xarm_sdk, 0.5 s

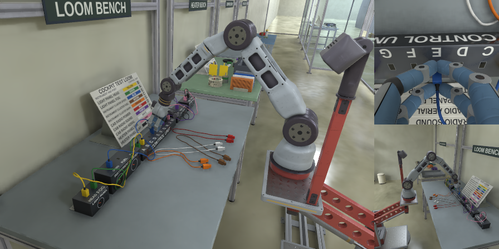R 936 -51 83, 35 0 -94, 0 100 0, 0, tips 18 -4 146, 18 6 146, -18 9 146, -18 -8 146. Base. Camera 421 1015 679, 27 -86 -44, -94 -33 4
arm.set_servo_cartesian([936.0, -51.2, 83.4, -179.9, 20.4, 179.8])
arm.set_gripper_position(0)
arm.move_thumb(18.4, -4.5, 146.2)
arm.move_index(18.4, 6.2, 146.3)
arm.move_middle(-18.4, 9.3, 146.5)
arm.move_ring(-18.4, -8.1, 146.5)
base.move(0.0, 0.0, 0.0)

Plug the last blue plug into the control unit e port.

arm.set_servo_cartesian([925.7, -51.4, 79.8, -179.9, 20.0, 179.8])
arm.move_thumb(18.4, 6.5, 140.8)
arm.move_index(18.4, -10.6, 137.9)
arm.move_middle(-18.4, -8.5, 138.1)
arm.move_ring(-18.4, 9.3, 138.0)
